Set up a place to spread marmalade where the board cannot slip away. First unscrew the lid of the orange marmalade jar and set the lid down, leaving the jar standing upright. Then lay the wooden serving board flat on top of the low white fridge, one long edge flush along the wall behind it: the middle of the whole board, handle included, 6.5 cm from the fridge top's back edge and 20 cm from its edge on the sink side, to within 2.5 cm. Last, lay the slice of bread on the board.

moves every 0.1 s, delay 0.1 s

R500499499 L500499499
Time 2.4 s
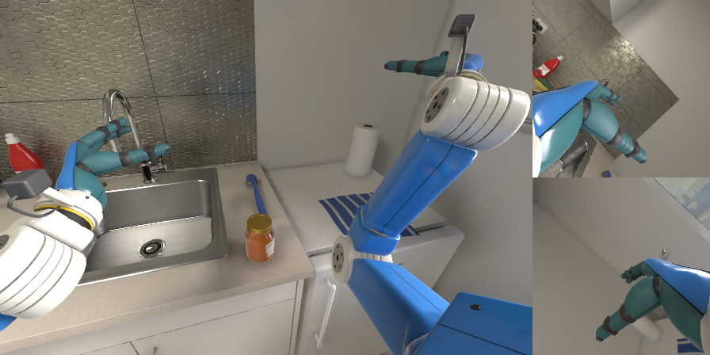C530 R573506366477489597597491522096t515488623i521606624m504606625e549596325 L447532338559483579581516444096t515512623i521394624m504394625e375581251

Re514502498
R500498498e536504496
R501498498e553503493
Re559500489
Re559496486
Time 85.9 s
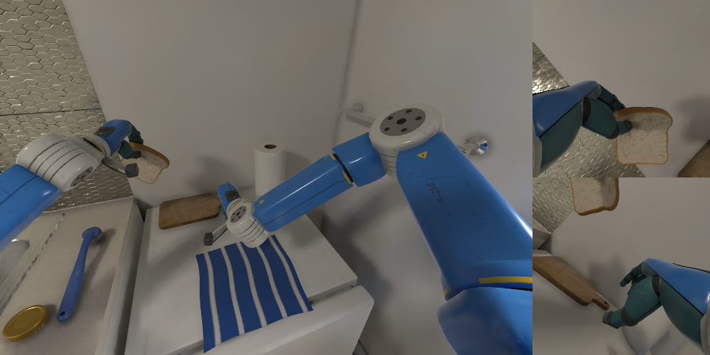C530 R472601381478579558473438574041t515509624i515586626m506543574e560532330 L418556383494571570506570429006t515464624i521444625m504442625e384576267

R541484485 L516498540
R541484485501500500500 L516498540
R541484485501500501500 L515498540500499500500
R540483485502500501500e542493477 L515498540
R535486486e536494477 L513498534
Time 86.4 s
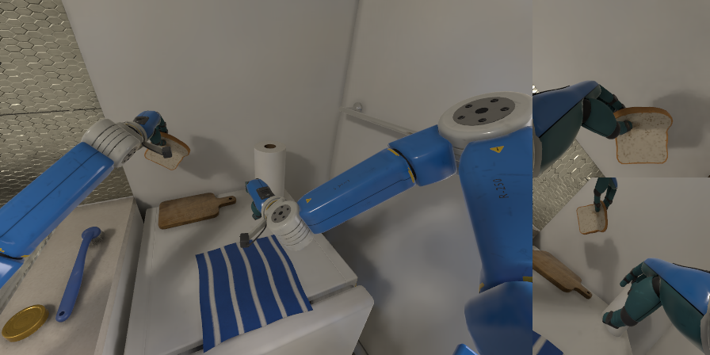C530 R492593373478577560474436572041t515509624i515586626m506543574e581527322 L426556404493571570506570429006t515464624i521444625m504442625e399570282

R527488489501500500500e528497480 L510498526
R516493493 L504498514
L500498505
hold
hold
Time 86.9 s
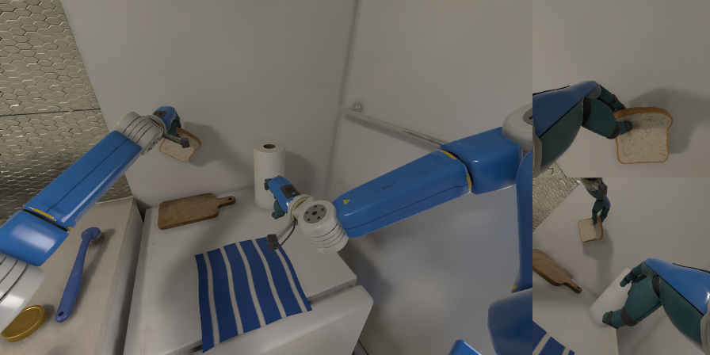C530 R504589369477576561474435571041t515509624i515586626m506543574e593526313 L430556416493571570506570429006t515464624i521444625m504442625e410565289

hold
L500498498501500500500
hold
L500498498
Le497491500
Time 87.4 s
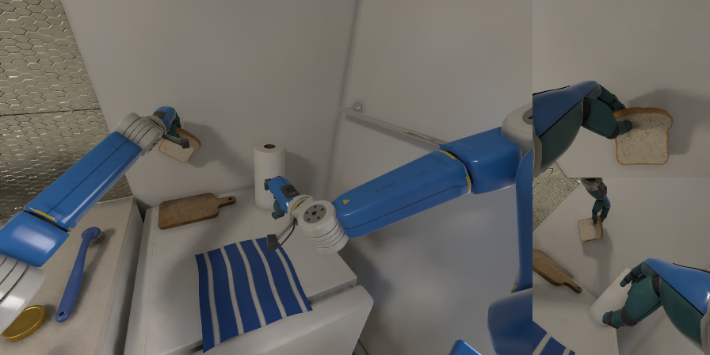C530 R504589369477576561474435571041t515509624i515586626m506543574e593526313 L430556416493571570506571429006t515464624i521444625m504442625e410565289

Le492482498
Le490473498
Le491473498
Re499500501 Le495472497
Le497473498
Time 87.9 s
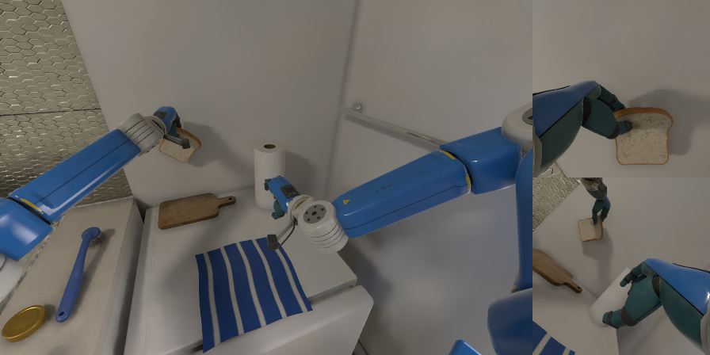C530 R504589369477576561474435571041t515509624i515586626m506543574e593526313 L431556416493571570506571430006t515464624i521444625m504442625e407557288

Le499473498
Le501474498
L500498498e504473499
Le506473499
Le508474499
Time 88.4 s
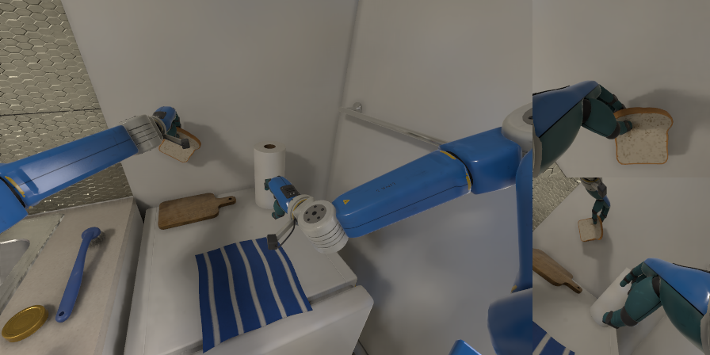C530 R504589369477576561474435571041t515509624i515586626m506543574e593526313 L431556416493571570506571430006t515464624i521444625m504442625e405544286

Le510475500
Le512477500
Le513478500
Le514480500
L499498498
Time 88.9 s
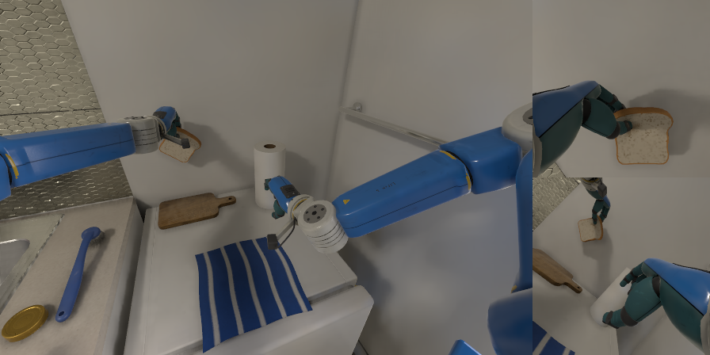C530 R504589369477576561474435571041t515509624i515586626m506543574e593526313 L431556416493571570506571430006t515464624i521444625m504442625e410531286

hold
hold
hold
hold
hold
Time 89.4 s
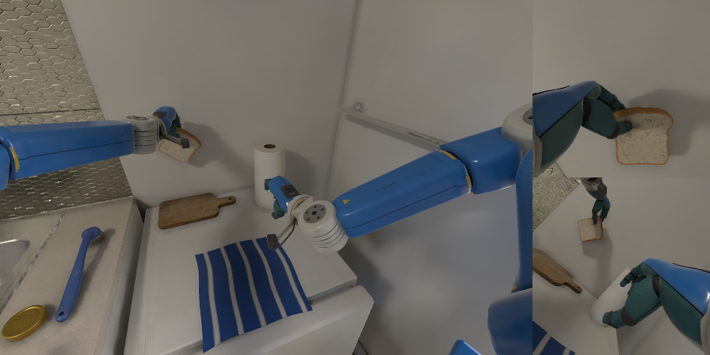C530 R504589369477576561474435571041t515509624i515586626m506543574e593526313 L430556416493571570506571430006t515464624i521444625m504442625e412528285

L499509498e502504503
L499521499e499513504
L499535499e496524506
L499543500500500499500e495532507
L499548500e496536507
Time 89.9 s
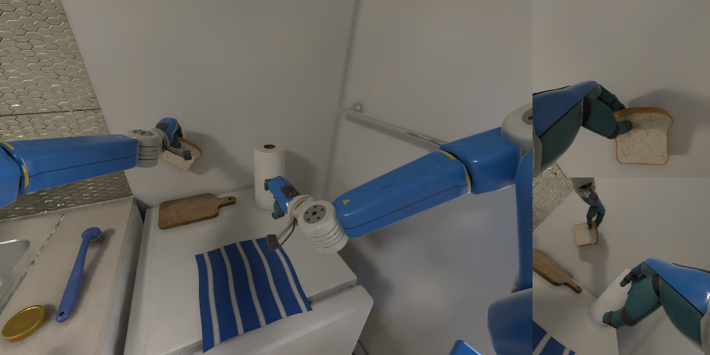C530 R504589369477576561474435571041t515509624i515586626m506543574e593526313 L430566416493571570506571429006t515464624i521444625m504442625e410532287

L500548500e498538507
L500545499e500536506
L499542499e503533506
L499537498
L500532495
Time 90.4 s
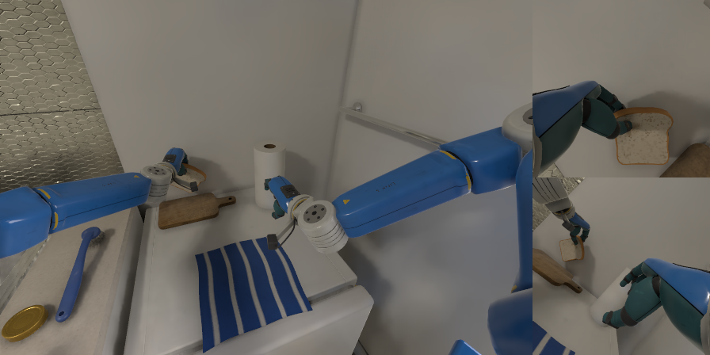C530 R504589369477576561474435571041t515509624i515586626m506543574e593526313 L430590417493571570507570429006t515464624i521444625m504442625e409549289

L501525488
L501519480
L501516477
L502517477e487504492
L502518479
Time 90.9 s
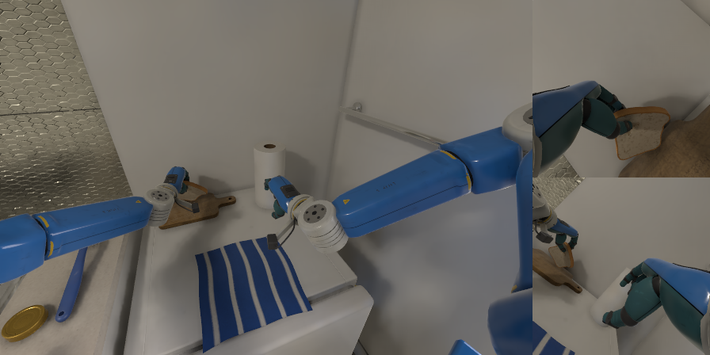C530 R504589369477576561474435571041t515509624i515586626m506543574e593526313 L431602410493571570507571430006t515464624i521444625m504442625e404557287

L501519481
L501520483
L501519485
L501518488
L501515491
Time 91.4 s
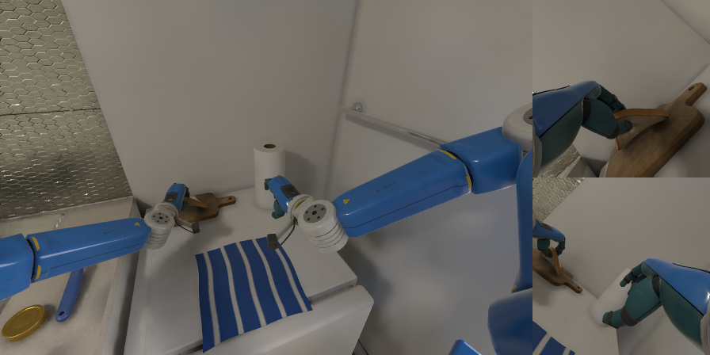C530 R504589369477576561474435571041t515509624i515586626m506543574e593526313 L432612402493571570507571430006t515464624i521444625m504442625e400561284

L500514493
L501514493e501508499
L500511494e502506501
L500508495
L500504497
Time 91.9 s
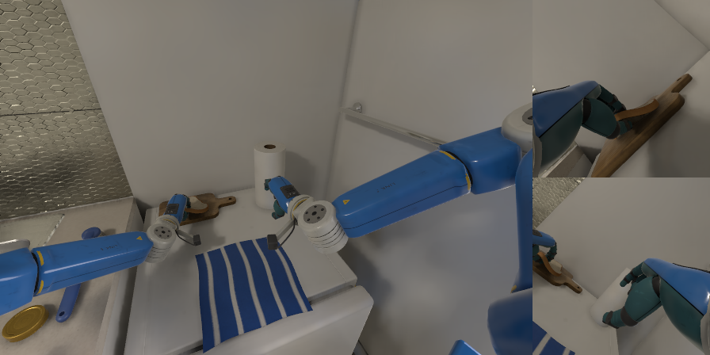C530 R504589369477576561474435571041t515509624i515586626m506543574e593526313 L432619399493571570507571430006t515464624i521444625m504442625e399566283

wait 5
L499499499
hold
L499499499
L499498499
hold
hold
Lt500501500i500499500m500499500
Lt500504500i500494500m500495500
Lt500509501i500489501m500491501
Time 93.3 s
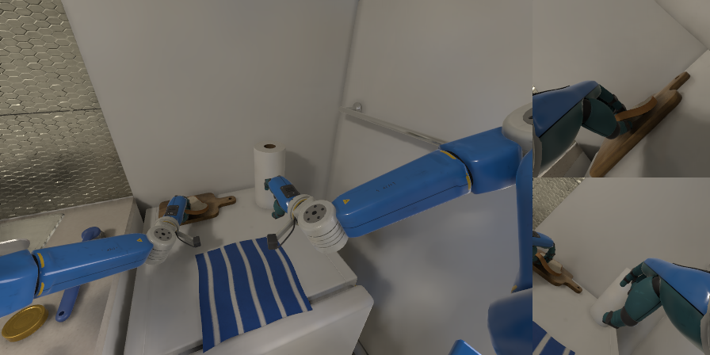C530 R504589369477576561474435571041t515509624i515586626m506543574e593526313 L432620399493571570507571429007t515465624i521444625m504441625e399566283

Lt500510501i500489501m500491501
Lt500510501m500494500
Lt499510501i500497500
Lt499511501
Lt499511501
Lt499512502
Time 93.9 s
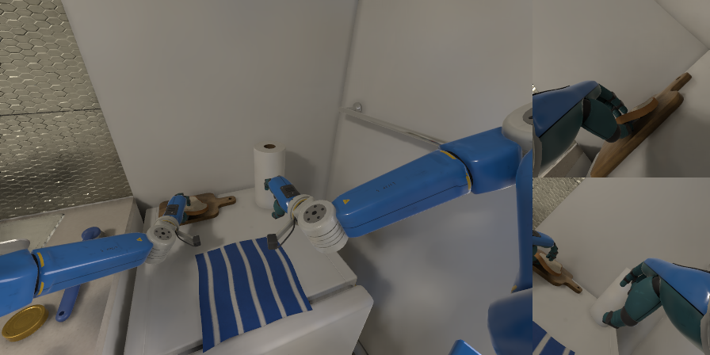C530 R504589369477576561474435571041t515509624i515586626m506543574e593526313 L432620399493571571507571430024t515471623i521432626m504431625e399566283

Lt499512502
Lt499512502
Lt499512502
Lt499513502
L500503497
L500504494t499513502
L501504489t499514502
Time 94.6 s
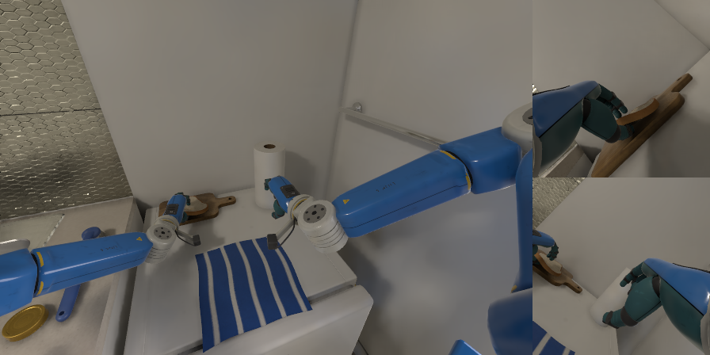C530 R504589369477576561474435571041t515509624i515586626m506543574e593526314 L432619399493570571507571430026t515473624i521432626m504431625e399566283

L501505484
L502504480
L502498477t499515501e488492491
L502489475
L501474476t500502500
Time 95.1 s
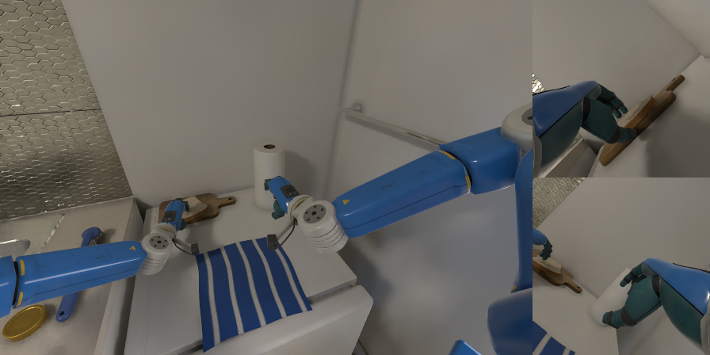C530 R504589369477576561474435571041t515509624i515586626m506543574e593527314 L433619390493571570507571429036t514483625i521432626m504431625e394565280

L502465476t501498499i500493500m500494500
Re499500500 L503458476t501508499i500481500m500482500e486469487
L503456476t501512499i500480500m500480500e488467487
L502454476e488465484
L502452476e489468483
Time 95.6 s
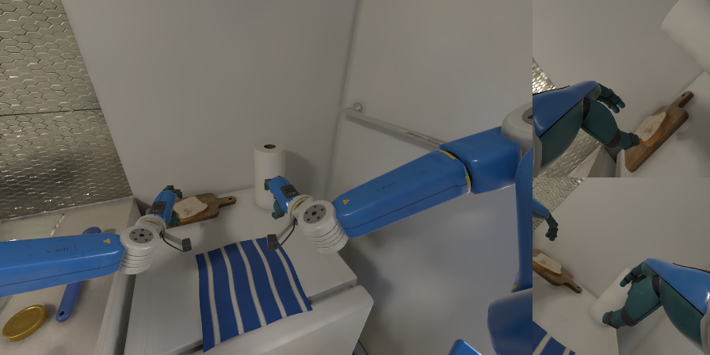C530 R504589369477576561474435571041t515509624i515586626m506543574e593526313 L434601379493571570507571430063t515492624i521414626m504414625e386552273

L502451476t500502500e491467482
L502452477e492469481
L502460480e495475484
L501469485e496481487
L501482491
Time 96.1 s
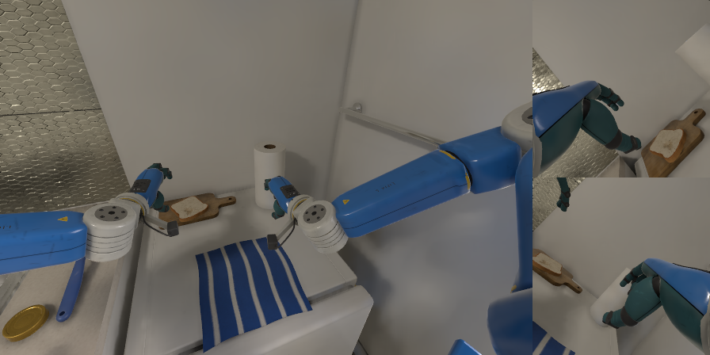C530 R504589369477576561474435571041t515509624i515586626m506543574e593526314 L435579368493571570507571430070t515496624i521411626m504411625e381536264

hold
hold
hold
hold
hold
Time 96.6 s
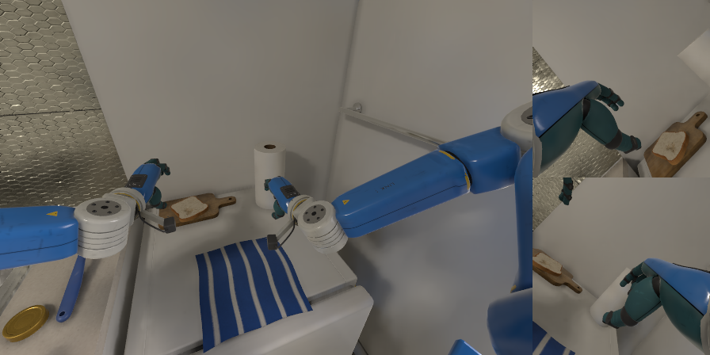C530 R504589369477576561474435571041t515509624i515586626m506543574e593526314 L435577367493571570507571429070t515496624i521411626m504411625e381533262

hold
hold
hold
hold
hold
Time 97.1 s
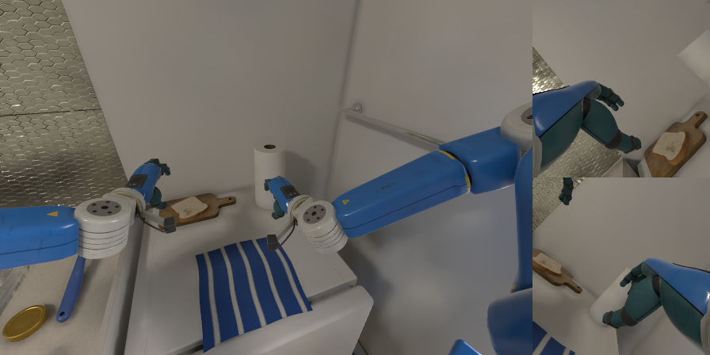C530 R504589369477576561474435571041t515509624i515586626m506543574e593526314 L435577367493571570507571429070t515496624i521411626m504411625e381533262

done
